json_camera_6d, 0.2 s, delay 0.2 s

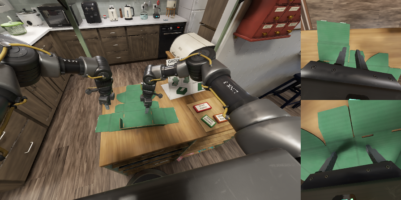R -35 48 741, -14 66 74, 16 75 -64, 90. L -275 37 657, -18 66 73, 0 -74 67, 28. Base. Head -11 49. Camera 1451, 0 -65 -76
{"right": {"position": [-0.035, 0.048, 0.741], "rotation": [0.977, -0.030, 0.211, 0.161, 0.751, -0.640], "gripper": 0.090}, "left": {"position": [-0.275, 0.037, 0.657], "rotation": [-0.984, -0.116, -0.132, -0.003, -0.741, 0.671], "gripper": 0.028}, "base": [0.000, 0.000, 0.000], "head": [-0.199, 0.849]}

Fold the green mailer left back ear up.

{"right": {"position": [-0.034, 0.055, 0.748], "rotation": [0.978, -0.023, 0.206, 0.153, 0.751, -0.642], "gripper": 0.090}, "left": {"position": [-0.280, 0.047, 0.727], "rotation": [-0.983, -0.124, -0.135, 0.002, -0.744, 0.669], "gripper": 0.028}, "base": [0.000, 0.000, 0.000], "head": [-0.198, 0.849]}
